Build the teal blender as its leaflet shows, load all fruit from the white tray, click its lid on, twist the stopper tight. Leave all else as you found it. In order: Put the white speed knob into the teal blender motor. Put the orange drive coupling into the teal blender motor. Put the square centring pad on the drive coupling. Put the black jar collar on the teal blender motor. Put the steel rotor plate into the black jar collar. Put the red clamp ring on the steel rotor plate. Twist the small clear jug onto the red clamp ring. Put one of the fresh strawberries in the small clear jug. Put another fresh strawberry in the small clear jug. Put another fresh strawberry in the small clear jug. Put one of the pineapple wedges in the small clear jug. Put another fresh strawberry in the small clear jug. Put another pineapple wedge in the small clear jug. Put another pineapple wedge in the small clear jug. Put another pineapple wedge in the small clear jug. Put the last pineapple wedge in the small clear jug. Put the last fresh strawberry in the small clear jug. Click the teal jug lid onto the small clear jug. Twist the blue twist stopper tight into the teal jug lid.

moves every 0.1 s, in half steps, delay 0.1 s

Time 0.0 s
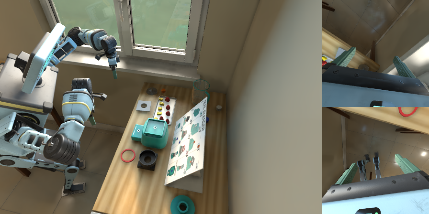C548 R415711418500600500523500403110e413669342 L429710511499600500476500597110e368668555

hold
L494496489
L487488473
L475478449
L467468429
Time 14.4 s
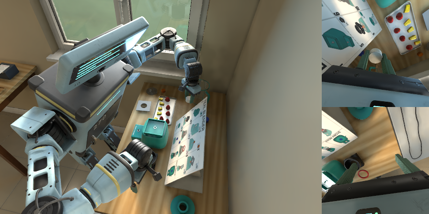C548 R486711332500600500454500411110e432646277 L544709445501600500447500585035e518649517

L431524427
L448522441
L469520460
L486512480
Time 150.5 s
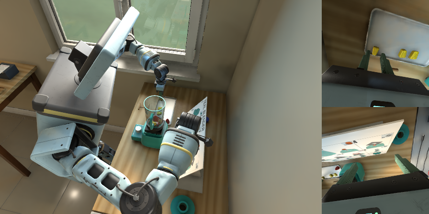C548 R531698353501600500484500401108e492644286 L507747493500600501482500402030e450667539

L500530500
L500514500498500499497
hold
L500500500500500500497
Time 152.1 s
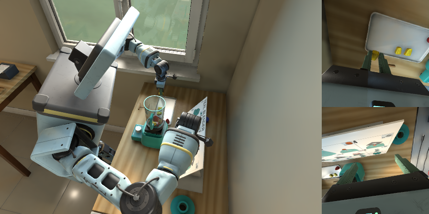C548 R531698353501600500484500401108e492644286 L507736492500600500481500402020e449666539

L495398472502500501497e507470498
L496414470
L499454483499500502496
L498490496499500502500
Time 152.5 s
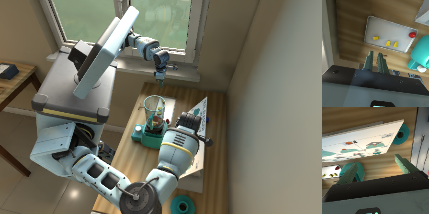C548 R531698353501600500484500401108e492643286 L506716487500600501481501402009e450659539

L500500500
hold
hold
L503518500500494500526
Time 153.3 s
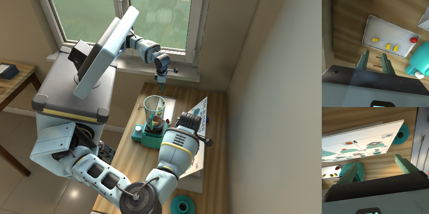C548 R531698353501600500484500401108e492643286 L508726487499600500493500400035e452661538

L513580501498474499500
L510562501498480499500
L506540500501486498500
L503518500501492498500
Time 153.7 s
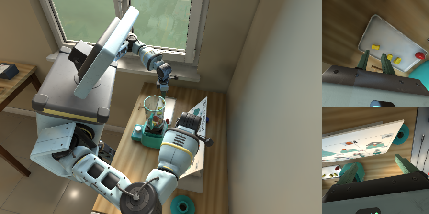C548 R531698353501600500484500401108e492643286 L510741487500600500511500401035e455667537

L500506500
hold
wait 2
L501522498e504502498
L501544498e511508494
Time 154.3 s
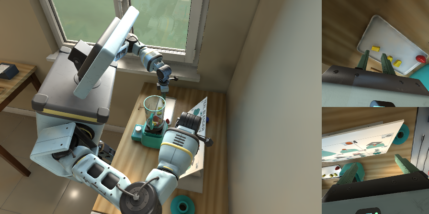C548 R531698353501600500484500401108e492643286 L510743487500600500514500401035e455668536

L500552500e511514494
L500546500500500500497
L500530500
L500514500500500500497
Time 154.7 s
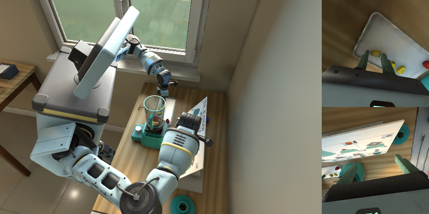C548 R531698353501600500484500401108e492643286 L510753487500600500514500401034e458670535

L500506500500500500497
hold
L500500500498500499497
hold
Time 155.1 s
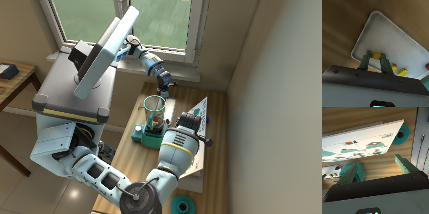C548 R531698353501600500484500401108e492643286 L510755487500600500514500401029e458671535

L500500500500500500497
hold
hold
L500478500500500500497
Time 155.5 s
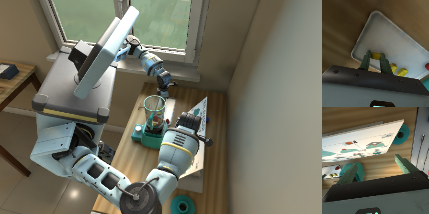C548 R531698353501600500484500401108e492643286 L510755487500600500514500401027e458671535

L500454500
L498428499
L498408496
L496400489
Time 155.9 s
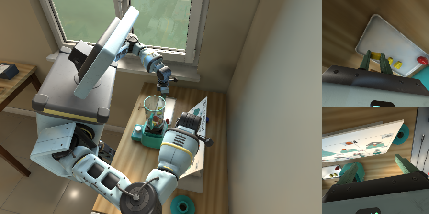C548 R531698353501600500484500401108e492643286 L510743487500600500514500401026e456668536

L496400483e497464503
L496398478
L495400469
L492406461
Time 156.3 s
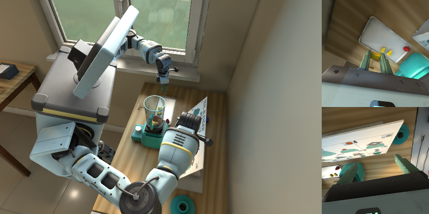C548 R531698353501600500484500401108e492643286 L510720483501600500514500401026e455661537

L491406455
L491410450e534460479
R500500500 L489414443
L487420436
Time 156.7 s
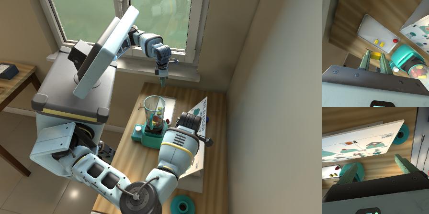C548 R531698353501600500484500401108e492643286 L508700472500600500514500401026e461654534

L487424430
L486430424
L484436420e550452448
L484442415e550450443
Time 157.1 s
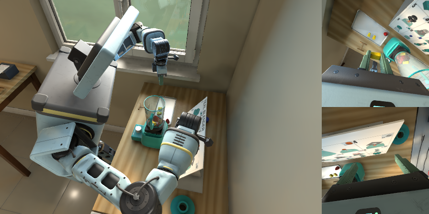C548 R531698353501600500484500401108e492643286 L505683456500600500514500401026e471645526

L482448411e546452434
L482456408e546456429
L482466405e543460426
L480480404e541468422
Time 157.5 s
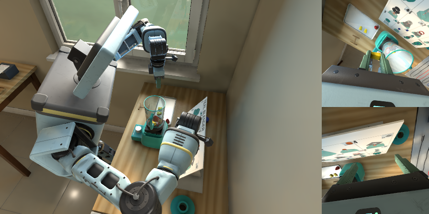C548 R531698353500600500484500401108e492643286 L501673437500600501514501401026e482634511

L482488405e535470420
L484512420
L489532443
L495556466
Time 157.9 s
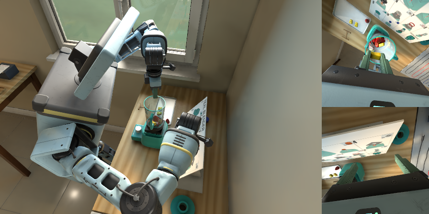C548 R531698353501600500484500401108e492644286 L498673418500600501514501401026e490628494

L499578486
L500586497e514538502
L500584500e510538504
L500566500e509532502
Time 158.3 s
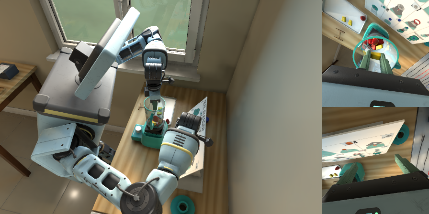C548 R531698353501600500484500401108e492644286 L497690415500600501514501401026e494635491

L500544500500500500509
L500522500
hold
hold
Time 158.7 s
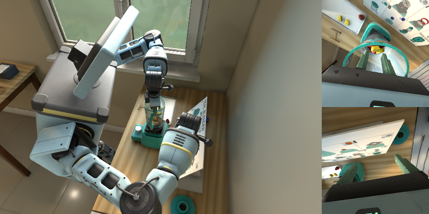C548 R531698353501600500484500401108e492643286 L497698415500600501514501401035e496640491

hold
L500500500
hold
hold
L500478500
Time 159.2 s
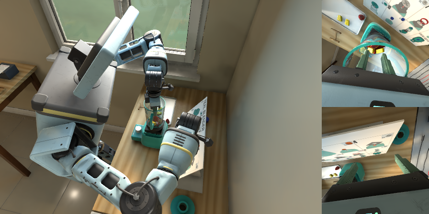C548 R531698353501600500484500401108e492643286 L497698415500600501514501401035e496640491

L500450500
L500424500
L500408503e485452503
L499416513500496500500e478456513
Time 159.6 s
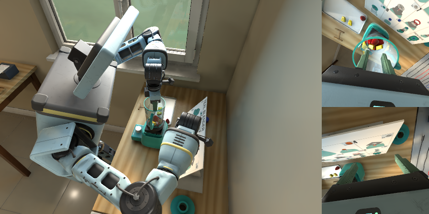C548 R531698353501600500484500401108e492643286 L497685415500600500514500401035e495636491

L504434530500494500500e476468524
L508462558500492500500
L510480580500490500500
L511508594500488500500
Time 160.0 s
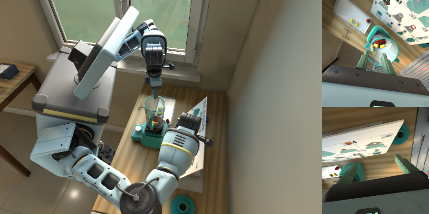C548 R531698353501600500484500401108e492644286 L498673424500600500519500402035e489629497

L514532600500488500500e455536585
L514550597502488501500e453540578
L513560588502488501500e454544571
L511572579500488500500
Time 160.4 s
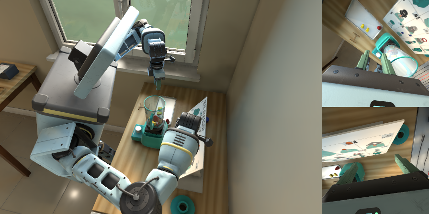C548 R531698353501600500484500401108e492643286 L501681445500600500528500404035e479636515

L509580572500488500500
L509588563501488498500
L508592555501488498500
L508598546500488500500e467544529
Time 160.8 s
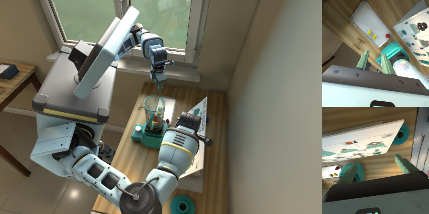C548 R531698353501600500484500401108e492643286 L503696458500600500535500406035e470648527

L507602538500488500500e474538520
L505606531501488498500e481540516
L503606524501486498500e488542508
L503604515500488500500e496540502
